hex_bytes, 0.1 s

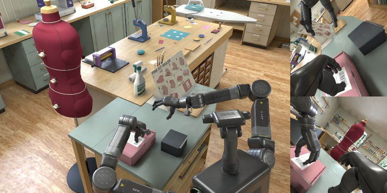R 70 879 1083, -47 87 17, -81 -50 30, 79, tips 15 -1 124, 21 94 126, 4 94 126, -13 94 122, -27 95 107. L -54 976 987, -9 99 5, -48 0 -88, 34, tips 15 -23 124, 21 -72 126, 4 -71 125, -13 -72 121, -28 -74 110. Base. Camera 1920, -1 58 82, 100 2 0

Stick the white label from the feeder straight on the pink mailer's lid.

7C87DA7E880080080019D7FF7BF80080084B80080084B80080084B8007F38337E57D188A72C82C81175092C7FD84C7FF8007BF8008017B18018037B87FA7FF7B3800800800800
